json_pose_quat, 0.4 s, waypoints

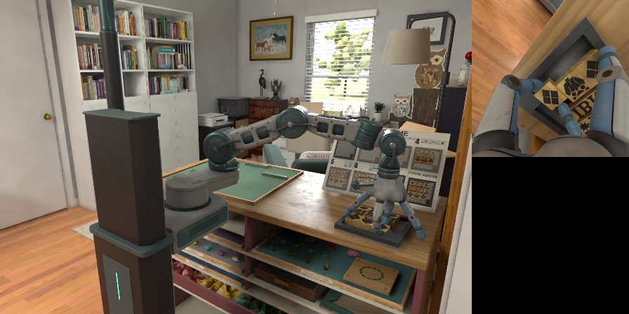R 350 -542 33, 0 1 -100, 100 -8 0, 49, tips 0 -34 158, 112 0 148, 0 35 158, -111 0 148. Base. Camera -655 -725 500, 78 57 -26, 59 -81 -1
{"arm": {"position": [0.350, -0.542, 0.033], "rotation": [0.002, -0.736, -0.677, -0.003], "gripper": 0.049, "thumb": [0.000, -0.034, 0.158], "index": [0.112, 0.000, 0.148], "middle": [0.000, 0.035, 0.158], "ring": [-0.111, 0.000, 0.148]}, "base": [0.000, 0.000, 0.000]}

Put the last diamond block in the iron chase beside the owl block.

{"arm": {"position": [0.350, -0.543, 0.034], "rotation": [-0.017, -0.736, -0.677, -0.017], "gripper": 0.060, "thumb": [0.000, -0.039, 0.158], "index": [0.111, 0.000, 0.148], "middle": [0.000, 0.039, 0.158], "ring": [-0.110, 0.000, 0.149]}}
